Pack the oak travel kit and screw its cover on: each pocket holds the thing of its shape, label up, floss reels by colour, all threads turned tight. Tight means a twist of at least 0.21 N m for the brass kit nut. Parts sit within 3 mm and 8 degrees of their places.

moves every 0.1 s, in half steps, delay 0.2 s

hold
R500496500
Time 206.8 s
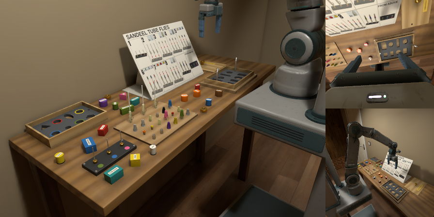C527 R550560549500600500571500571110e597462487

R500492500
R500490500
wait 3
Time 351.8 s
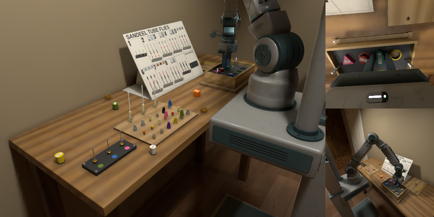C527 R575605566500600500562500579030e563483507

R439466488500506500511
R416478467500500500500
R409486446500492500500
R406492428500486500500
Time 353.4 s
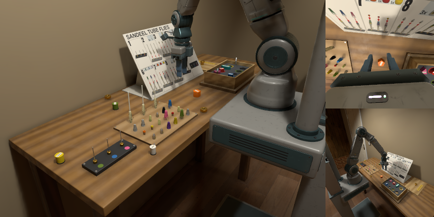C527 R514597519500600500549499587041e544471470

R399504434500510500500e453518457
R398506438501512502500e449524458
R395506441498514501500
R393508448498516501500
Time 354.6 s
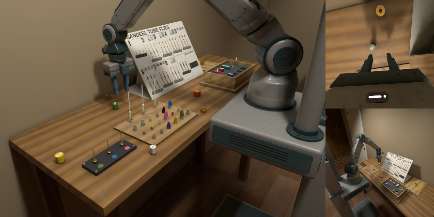C527 R452603487500600500570500572041e513491451

R494522500
R498510501
hold
hold
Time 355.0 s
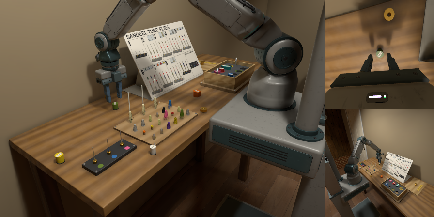C527 R447609486501600500572499570041e508497451

hold
R502510501
R502520501
R502526501
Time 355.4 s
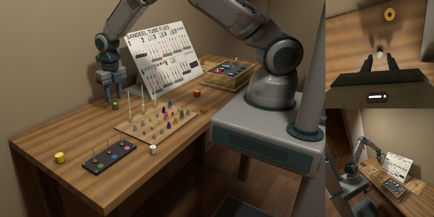C527 R447609486500600500572500570041e508498451

R502524499
R502518499
R500512500
hold
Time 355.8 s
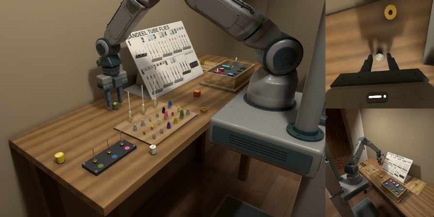C527 R447615486500600500572500570041e506500452

hold
R500500500500500500460
hold
hold
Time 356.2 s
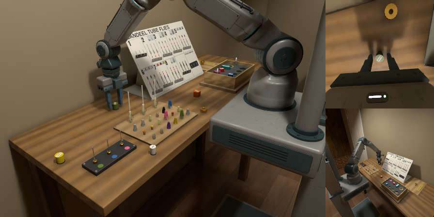C527 R447615486500600500572500570040e506500452

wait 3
R500484500
R502464501
R510440506e525464491
R523428510e535454493
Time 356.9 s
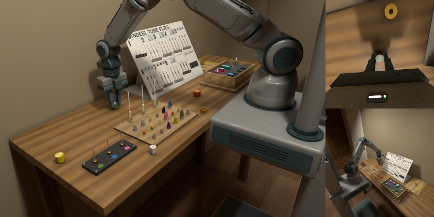C527 R447615486500600500572500570023e506500452

R545424521500498500500e548442500
R569428531e558436507
R586440541500498500500e561438512
R593452545e562444514
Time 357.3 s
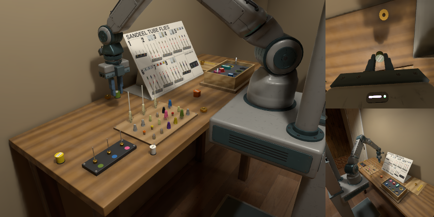C527 R453599489500600501571500570023e516488452

R598464548499498498500
R600470547499496498500
R602476547
R602480547500498500500
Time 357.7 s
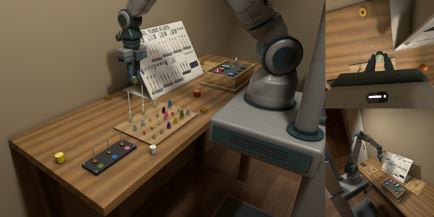C527 R472590498500600500570500571023e529477456

R602484547500498500500
R602486549
R602490549499498498500
R602492549499496498500
